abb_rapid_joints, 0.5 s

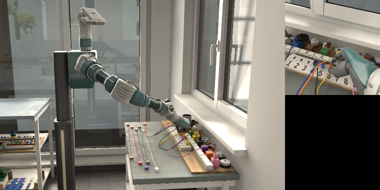R joints 64 55 -92 88 52 -22 68, 611 -179 872, 6 46 -89, 100 -7 3, 4, tips 14 33 125, 17 59 126, 7 45 62, -10 43 56, -22 42 51. Torso joints 766. Base. Camera 187 -1806 1434, 11 97 -20, 99 -11 1
MoveAbsJ [63.6,54.7,-92.4,88.3,52.1,-21.6,67.6], vmax, fine, tool0;
g_MoveTo 3.7;
Set_thumb [13.8,33.2,124.7];
Set_index [16.6,58.5,126.1];
Set_middle [6.8,45.3,62.4];
Set_ring [-10.4,42.9,55.6];
Set_little [-22.0,41.8,50.8];
Set_torso [765.9];
Set_base [0.0,0.0,0.0];

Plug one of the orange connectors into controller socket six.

MoveAbsJ [64.9,50.7,-91.2,92.5,36.1,-42.9,71.5], vmax, fine, tool0;
g_MoveTo 0.0;
Set_thumb [17.7,61.5,112.9];
Set_index [20.6,30.5,113.0];
Set_middle [6.8,44.5,62.6];
Set_ring [-10.2,42.5,55.8];
Set_little [-21.3,40.9,51.4];
Set_base [0.0,0.1,0.0];
